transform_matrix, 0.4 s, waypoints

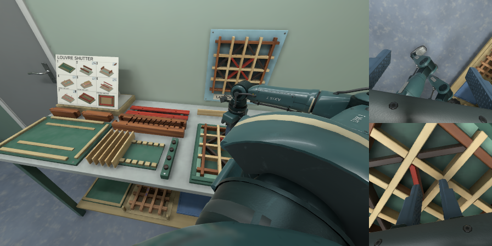R 225 -557 72, 0 -1 -100, -19 -98 1, 26. L 308 387 146, 0 0 -100, 72 -69 0, 110. Base. Head -50 38. Camera 85 -66 495, 51 -60 -62, -77 -64 0
right matrix: 0.982 -0.187 -0.002 0.225 -0.187 -0.982 -0.005 -0.557 -0.001 0.006 -1.000 0.072; gripper: 0.026
left matrix: 0.690 0.724 0.003 0.308 0.724 -0.690 0.002 0.387 0.003 0.000 -1.000 0.146; gripper: 0.110
base: 0.000 0.000 0.000
head: -0.873 0.663

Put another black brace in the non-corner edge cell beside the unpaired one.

right matrix: 0.957 0.290 -0.003 0.200 0.290 -0.957 0.003 -0.717 -0.002 -0.004 -1.000 0.073
left matrix: 0.690 0.724 0.003 0.308 0.724 -0.690 0.003 0.387 0.004 0.000 -1.000 0.147
